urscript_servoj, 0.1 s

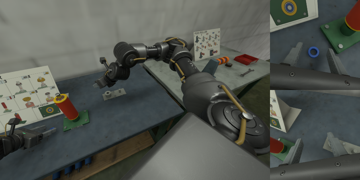R joints 92 42 -85 124 -68 -39 -35, 598 -183 189, 73 24 -64, 32 -95 0, 59. L joints 54 42 -57 101 -51 -17 -108, 604 149 37, 45 -60 -67, -80 -60 0, 58. Torso joints 748. Base. Head -39 44. Camera 114 -52 569, 56 -46 -69, -63 -77 0
servoj([1.6116, 0.7372, -1.4773, 2.1592, -1.1893, -0.6738, -0.6174]) # right
rq_move(119) # right
servoj([0.9373, 0.7272, -1.0032, 1.7696, -0.8816, -0.2962, -1.8839]) # left
rq_move(119) # left
set_torso([0.748])
set_base([0.000, 0.000, 0.0000])
set_head([-0.6842, 0.7626])

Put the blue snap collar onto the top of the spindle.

servoj([1.6119, 0.7369, -1.4774, 2.1599, -1.1897, -0.6741, -0.6165]) # right
servoj([0.9168, 0.7108, -1.0131, 1.7382, -0.8500, -0.3006, -1.9226]) # left
set_base([0.000, 0.000, -0.0003])
